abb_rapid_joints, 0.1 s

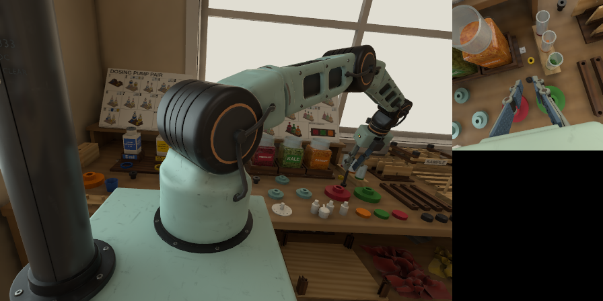R joints 52 71 -8 39 31 59 -67, 547 -560 964, 40 0 -92, 1 -100 0, 28. Torso joints 444. Base. Camera -256 -11 1289, 94 -5 -35, -2 -100 8
MoveAbsJ [51.6,70.8,-7.8,38.9,30.7,59.5,-67.0], vmax, fine, tool0;
g_MoveTo 27.6;
Set_torso [443.6];
Set_base [0.0,0.0,0.0];

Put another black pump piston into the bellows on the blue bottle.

MoveAbsJ [51.3,74.1,-7.7,35.7,30.7,59.0,-66.2], vmax, fine, tool0;
